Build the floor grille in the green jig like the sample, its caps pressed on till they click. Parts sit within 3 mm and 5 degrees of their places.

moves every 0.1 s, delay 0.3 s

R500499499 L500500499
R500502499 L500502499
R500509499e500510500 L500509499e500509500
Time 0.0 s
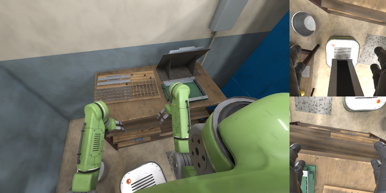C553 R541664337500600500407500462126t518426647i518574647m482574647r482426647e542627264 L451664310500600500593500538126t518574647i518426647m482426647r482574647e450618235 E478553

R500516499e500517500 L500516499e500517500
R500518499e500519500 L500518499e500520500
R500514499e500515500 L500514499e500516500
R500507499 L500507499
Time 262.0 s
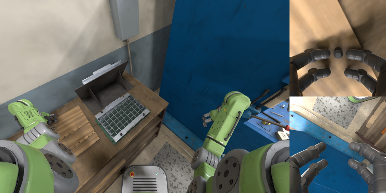C553 R606667326500600500403500522040t518472646i518528647m482528647r482472647e566631268 L338691331500600500483500599021t519519631i518482631m482481630r482519631e401612288 E500553

Lt500497500i500505500m500505500r500495500
Lt500502500i500500499m500505500r500495500
Li500499499m500505500r500495500
Lm500505500r500495500
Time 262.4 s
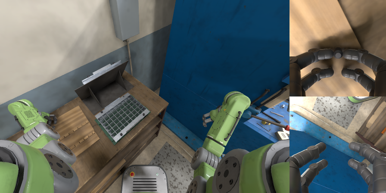C553 R606667326500600500403500522040t518472646i518528647m482528647r482472647e566631268 L338691331500600501483499599012t519514631i518486631m482488630r482512631e401612288 E500553

Lm500505500r500495500
Lt500494498i500506497m500505497r500495497
Lt500487493i500517490m500515489r500485489
Lt500498500i500501500m500502499r500498499
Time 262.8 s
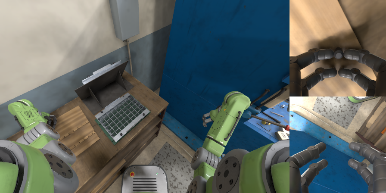C553 R606667326500600500403500522040t518472646i518528647m482528647r482472647e566631268 L338691331500600500483499599015t519517631i518486631m482493631r482508631e401612288 E500553

Lt500493496i500510494m500511493r500488493
Lt500486492i500520487m500520486r500479486
Lt500482487i500526481m500526479r500474478
hold
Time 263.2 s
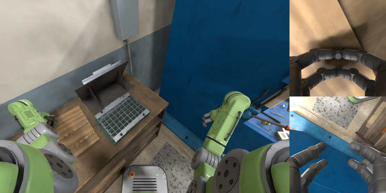C553 R606667326500600500403500522040t518472646i518528647m482528647r482472647e566631268 L338691331500600500483499599011t519514630i518487630m482495630r482506630e401612288 E500553

Lt499482488i500527481m500526479r500474479
hold
hold
hold
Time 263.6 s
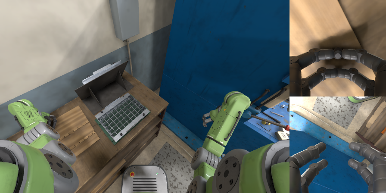C553 R606667326500600500403500522040t518472646i518528647m482528647r482472647e566631268 L338691331500600500483499599009t519513630i518487630m482495629r482505630e401612288 E500553

hold
L502500500
hold
hold
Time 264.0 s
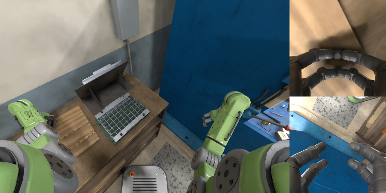C553 R606667326500600500403500522040t518472646i518528647m482528647r482472647e566631268 L338691331500600500483499599010t517512630i518487630m482495630r482505630e401612288 E500553

L502488500
L503475499i500528479
L506467495500499500500
L512466489
L520473479499499500500
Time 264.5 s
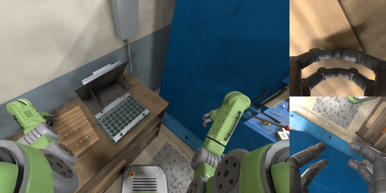C553 R606667326500600499403500522040t518472646i518528647m482528647r482472647e566631268 L339684331500600501483499599009t517512630i518487630m482495630r482505630e403612287 E500553

L527482469
L533491463499498499500
L537498462
L542501467
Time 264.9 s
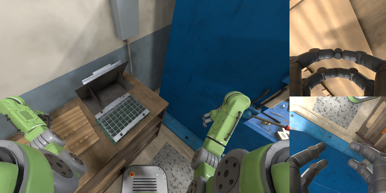C553 R606667326500600499403500522040t518472646i518528647m482528647r482472647e566631268 L346674322499600501482499598009t517512630i518487630m482495630r482505630e412617279 E500553

L546502476498499499500
L550502492498498499500
L552502507499498498500
L548502521499498498500t502482488i499528479
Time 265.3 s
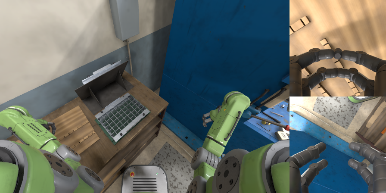C553 R606666326500600500403500522040t518472646i518528647m482528647r482472647e566631269 L363673308498600501480499598009t517512630i518487630m482495630r482505630e428624267 E500553

L545502531i499528479
L542502536499499499500i499527479
L541502538500498499500t499482488i499527479
L540501538i499527479
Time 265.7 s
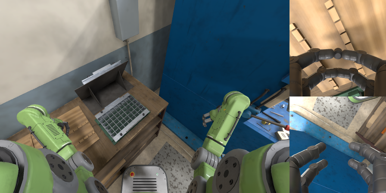C553 R606667326500600500403500522040t518472646i518528647m482528647r482472647e565631269 L383673315499600500477500597009t520512630i518487630m482495630r482505630e439627264 E500553

L540500538i499527479
L541500538500499500500
L540501538
L540501538
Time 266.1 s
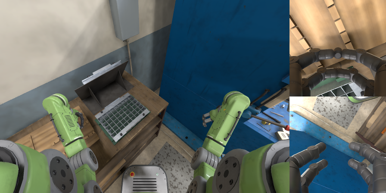C553 R606667326500600500403500522040t518472646i518528647m482528647r482472647e566631268 L403673333499600500475500597009t519512631i518487630m482495630r482505630e442627269 E500553

L540501538501500499500
L539501538
L540501538
L540500538
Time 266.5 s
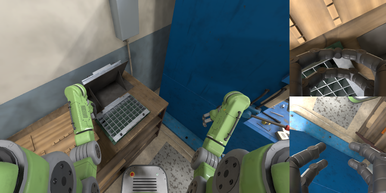C553 R606667326500600500403500522040t518472646i518528647m482528647r482472647e566631268 L417673347499600499475500597009t519512631i518487630m482495630r482505630e444627278 E500553

L539501539
L539501539
L540501538
L540501538
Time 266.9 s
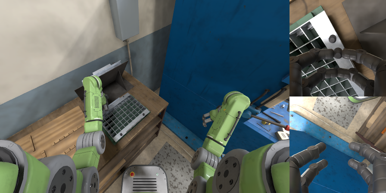C553 R606667326500600500403500522040t518472646i518528647m482528647r482472647e566631268 L436674365499600499475501597009t519512631i518487630m482495630r482505630e448625290 E500553

L539501538
L537501537
L534501534
L526501526
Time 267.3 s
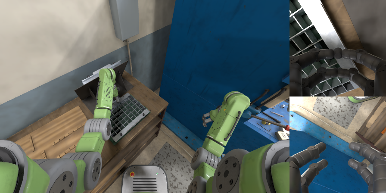C553 R606667326500600500403500522040t518472646i518528647m482528647r482472647e565631268 L453674381499600499475501597009t519512631i518487630m482495630r482505630e454619304 E500553

L517501518
L508501509
hold
hold
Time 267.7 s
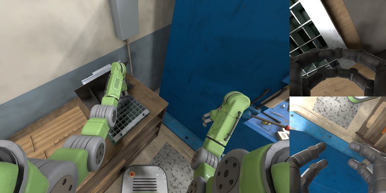C553 R606667325500600500403500522040t518472646i518528647m482528647r482472647e565631268 L463673390500600499475500597009t519512631i518487630m482495630r482505630e458612314 E500553

L501501502
L501502503
L502504503
L502506503
